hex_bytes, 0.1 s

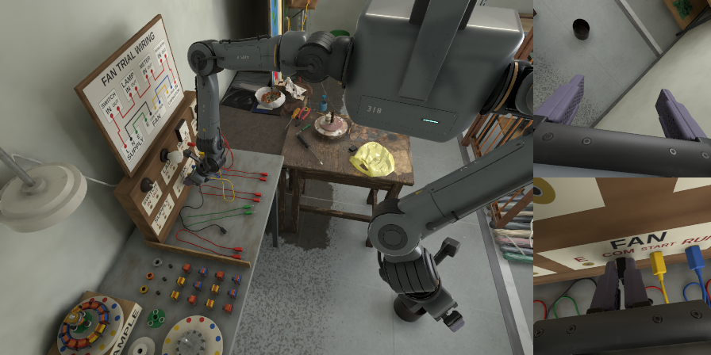R -365 940 795, -67 72 16, 22 0 97, 12. L 324 653 204, 52 85 2, 39 -22 -89, 94. Camera 1040, -3 76 65, 100 4 0

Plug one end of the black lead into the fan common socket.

7CB7FC7DF7F77FA806FFC800800800800800800000
